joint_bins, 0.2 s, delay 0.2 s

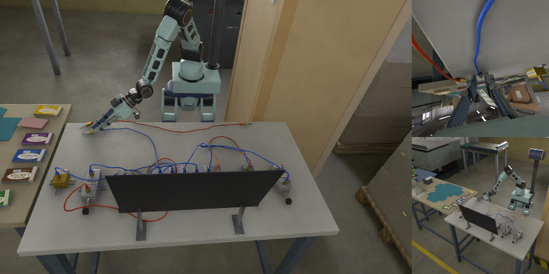R joints 19 36 -20 123 -139 30 -7, 433 -453 957, 29 -77 -57, 94 35 0, 22. Torso joints 372. Base. Camera 1406 -137 1809, -72 14 -68, 11 99 9

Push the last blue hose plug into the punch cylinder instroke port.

128 129 129 128 127 130 129 40 128 128 128 128
